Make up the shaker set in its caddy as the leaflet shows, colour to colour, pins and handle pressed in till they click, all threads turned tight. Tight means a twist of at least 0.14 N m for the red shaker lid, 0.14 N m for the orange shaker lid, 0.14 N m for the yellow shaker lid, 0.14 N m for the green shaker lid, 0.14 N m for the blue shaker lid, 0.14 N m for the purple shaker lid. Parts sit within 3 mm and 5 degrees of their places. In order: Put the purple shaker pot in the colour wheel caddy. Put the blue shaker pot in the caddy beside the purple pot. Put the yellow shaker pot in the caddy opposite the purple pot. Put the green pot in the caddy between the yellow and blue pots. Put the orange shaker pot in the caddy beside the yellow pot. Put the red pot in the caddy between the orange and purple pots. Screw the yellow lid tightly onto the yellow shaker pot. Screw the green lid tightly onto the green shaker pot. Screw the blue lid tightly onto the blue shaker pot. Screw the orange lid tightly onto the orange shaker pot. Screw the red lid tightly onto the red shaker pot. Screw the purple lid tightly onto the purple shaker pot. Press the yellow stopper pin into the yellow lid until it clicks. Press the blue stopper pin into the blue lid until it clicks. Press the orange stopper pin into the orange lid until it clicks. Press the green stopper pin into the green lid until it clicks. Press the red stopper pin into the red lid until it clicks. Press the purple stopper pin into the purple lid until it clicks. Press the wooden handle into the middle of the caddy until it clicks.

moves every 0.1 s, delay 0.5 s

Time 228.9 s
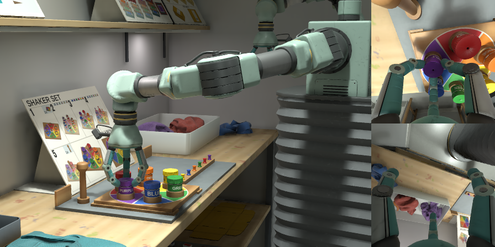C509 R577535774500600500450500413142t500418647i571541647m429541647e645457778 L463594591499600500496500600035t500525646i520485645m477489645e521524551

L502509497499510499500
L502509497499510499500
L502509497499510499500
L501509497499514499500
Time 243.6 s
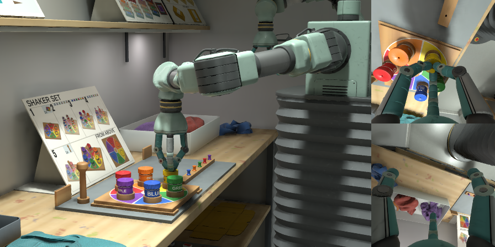C509 R577535773500600500451500413142t500418647i571541647m429541647e645457778 L492590616500600500588500548006t500509646i510494646m489494646e520522552

L508481519
L513491535m501500500
L517502548
L519514557500501500500
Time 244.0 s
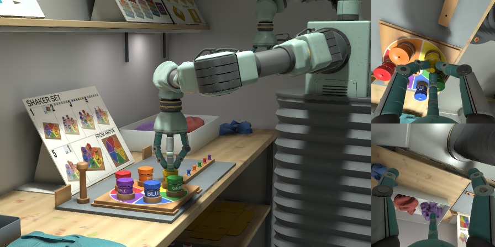C509 R577535773500600500451500413142t500418647i571541647m429541647e645457778 L492589616500600500588500548020t500517646i515491646m484491646e520522552

L520520558
L519522553
L517520546
L514516536
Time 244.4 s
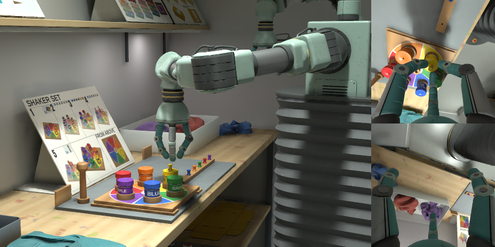C509 R577535773500600500451500413142t500418647i571541647m429541647e645457778 L494583621500600500588500548024t500520646i517490647m483490647e517521555

L511512528
L507508518500501500500
L504505511
hold
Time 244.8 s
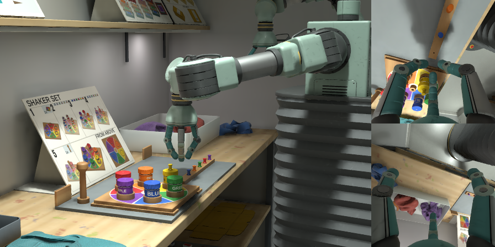C509 R577535774500600500451500413142t500418647i571541647m429541647e645457778 L500589641500600500588500547024t500520646i517490647m483490646e509527571

hold
hold
hold
hold
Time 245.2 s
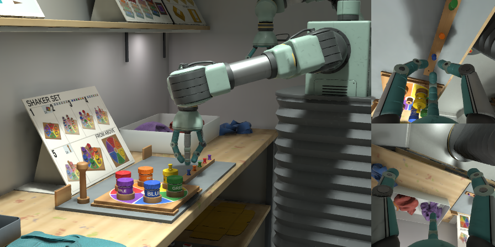C509 R577535773500600500451500413142t500418647i571541647m429541647e645457778 L504594652500600500588500547024t500520646i517490647m483490646e505532582

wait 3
L501504499
L501510499
L501515499
L501516499
L501514499501500500500
L501510499
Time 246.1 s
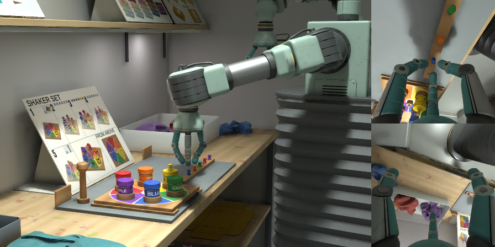C509 R577535773500600500450500413142t500418647i571541647m429541647e645457778 L504595653500600500588500547024t500520646i517490647m483490646e505532583

hold
hold
hold
hold
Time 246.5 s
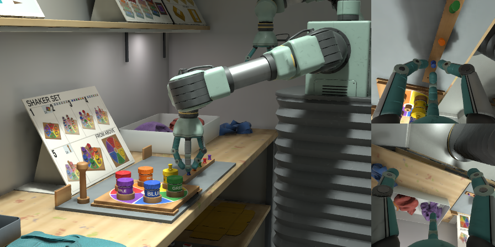C509 R577535773500600500451500413142t500418647i571541647m429541647e645457778 L504600653500600500589500547024t500520646i517490647m483490646e506535583

Lt500495500i496503500m504502500
hold
Lt500495500i495503500m504503500
Lt500495500i495503500m504503500
Lt500495500i495502500m504503500
Lt500495500i495503500m504502500
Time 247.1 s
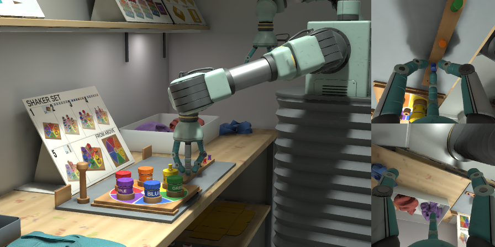C509 R577535773500600500451500413142t500418647i571541647m429541647e645457778 L504602653500600500588500547024t500520646i517490647m483490646e506536583

Lt500499499i498501499m502501499
Lt500495497i491505495m508504495
Lt500489494i485509490m514508491
Lt500486493i482510488m517510489
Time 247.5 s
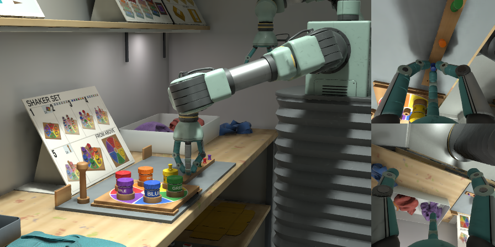C509 R577535773500600500451500413142t500418647i571541647m429541647e645457778 L504602653500600500588500547012t500514647i512493647m487493647e506536583

L500494499t500487493
L500486499
L499472494
L497459487i485509490
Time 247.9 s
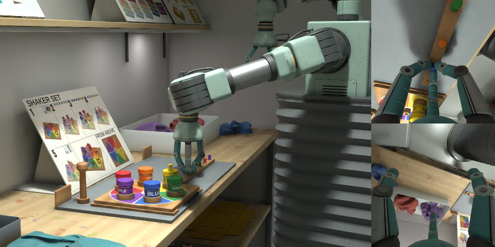C509 R577535773500600500451500413142t500418647i571541647m429541647e645457778 L504602653500600500588500547008t500512647i510494647m489494647e506536583

L491452472500499500500
L485455456500498500500
L481464441500497500500
L478474432499496500500
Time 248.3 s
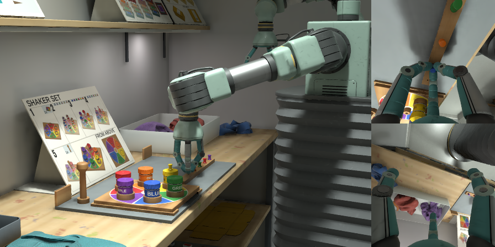C509 R577535774500600500451500413142t500418647i571541647m429541647e645457778 L504601653500600500588500547004t500509646i508495646m491495645e506535583

L476483428499496500500
L475489426499496500500
L476493426500497500500
L476495426500497500500
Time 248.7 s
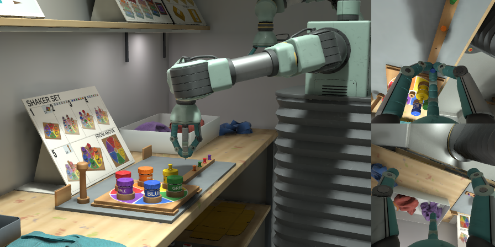C509 R577535774500600500451500413142t500418647i571541647m429541647e645457778 L501586645500600501588500547004t500509646i508495646m491495645e507526575

L477498429500497500500
L478502434500497500500
L482506444499497500500
L487511457499497500500
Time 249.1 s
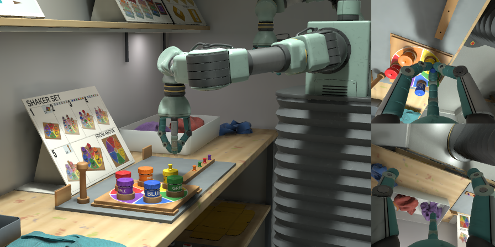C509 R577535773500600500450500413142t500418647i571541647m429541647e645457778 L493580622500600500586500551004t500509646i508495646m491495645e517519555

L491512472499497501500
L496511485
L499507494
L501503498500499500500
